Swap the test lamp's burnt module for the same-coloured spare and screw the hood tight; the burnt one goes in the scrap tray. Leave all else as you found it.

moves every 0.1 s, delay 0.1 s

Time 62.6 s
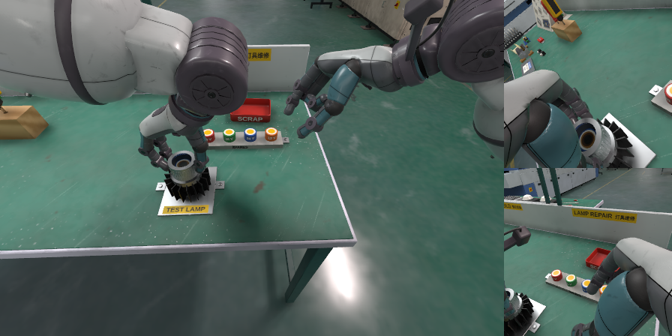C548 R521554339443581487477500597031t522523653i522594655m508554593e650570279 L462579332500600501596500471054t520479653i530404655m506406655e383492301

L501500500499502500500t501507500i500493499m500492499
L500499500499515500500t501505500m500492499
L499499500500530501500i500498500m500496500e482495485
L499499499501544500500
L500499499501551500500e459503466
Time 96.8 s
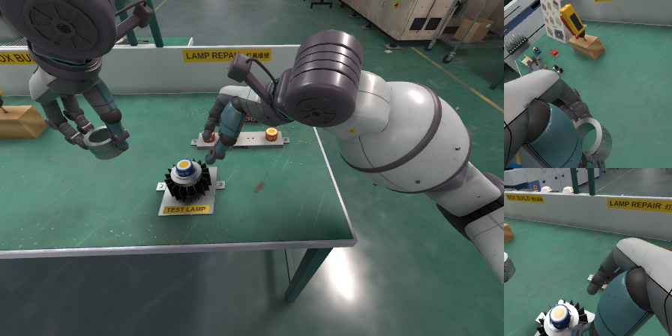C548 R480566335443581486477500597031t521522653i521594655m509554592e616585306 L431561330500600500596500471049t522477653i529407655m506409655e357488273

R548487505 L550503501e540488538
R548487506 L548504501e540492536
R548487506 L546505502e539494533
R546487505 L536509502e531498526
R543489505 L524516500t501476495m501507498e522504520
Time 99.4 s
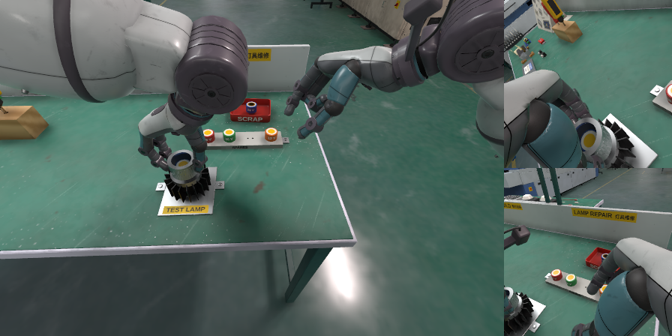C548 R521554339443581486477500597031t521522653i521594655m509554592e651568278 L462578331500600500596500471049t522478653i529407655m506409655e384490301

L500500500
hold
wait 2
L500500500500508500500t500474495m501508498
L500501500500517500500
L500501500500527499500e482500486
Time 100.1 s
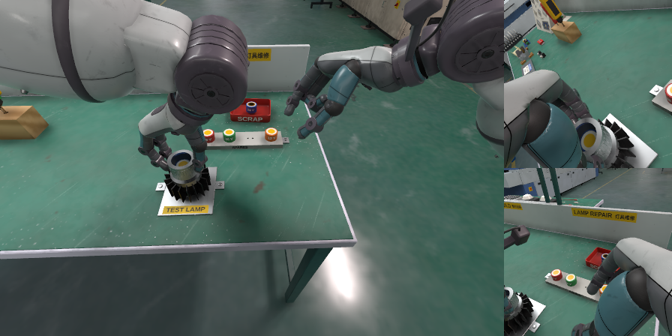C548 R521555339443581486477500597031t521522653i521594655m509554592e651568278 L462578331500600500595500467049t521477653i529407655m506409655e383490300

L500501500500535500500
L500501501501544500500e464503471
L500501501501550499500t502476495i500517497e456507461
L500501500500554499500
L500501500500554499500e449519449
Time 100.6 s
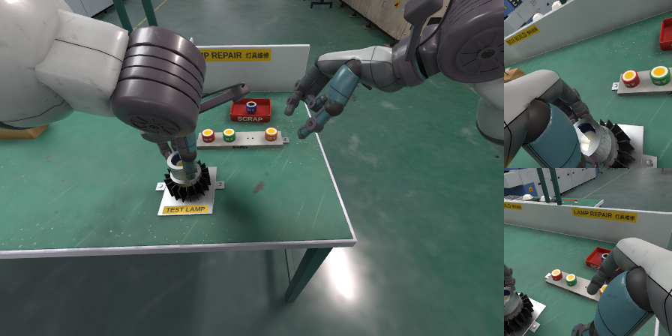C548 R521554339443581486477500597031t521522653i521594655m509554592e651568278 L462578332499600500554500416049t519478653i529408655m506409655e369491288

L500501501501551499500
L500501501501547499500e461520454
L500501501500543499500
L500500501500539499500e480512471
L500501501500536499500t504476496i499515497m500507498
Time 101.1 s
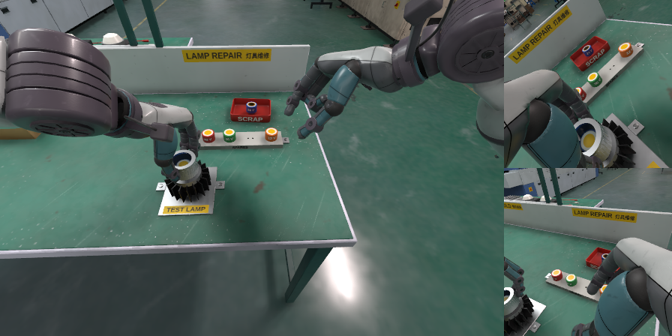C548 R521554340443581486477500597031t521522653i521594655m509554592e651568278 L462578331498600500469499405049t520478653i530408655m506409655e348499266

L500501501499534499500e491503486
L501501501499533499500e493509493
L501501501500532499500e494522499
L500501501500532499500e495536505
L500501501499533499500e499537511
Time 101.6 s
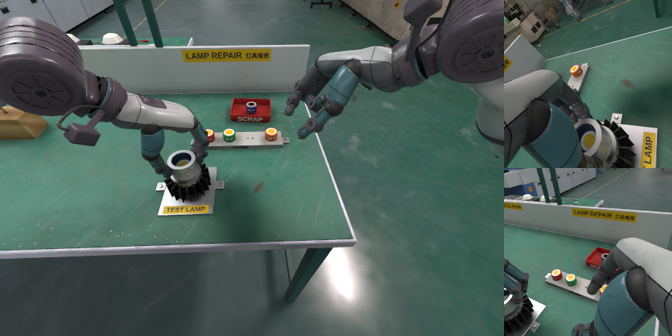C548 R521554339443581486477500597031t521522653i521594655m509554592e651568278 L462578331499600501420499441049t521478653i530408655m505410655e344505260

L500501500499535499500
L501501500499534499500
L501501500499527500500
L501501500499520500500
L501501500499516500500
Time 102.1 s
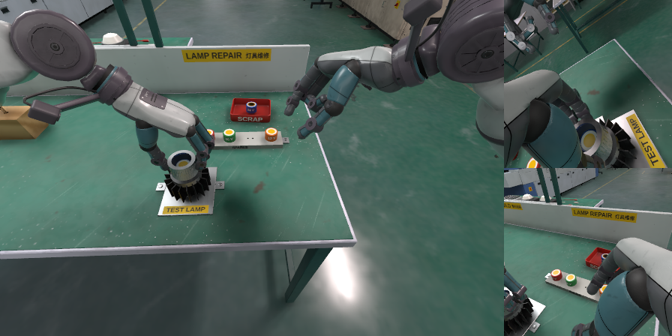C548 R521555339443581486477500597031t521522653i521594655m509554592e651568278 L462578331500600501400500494049t522478654i530408655m505410655e345517267

L501501500499515500500
L501501500499515500500
L501501500500515500500e509500513
L501501500500516500500
L501501500500517500500
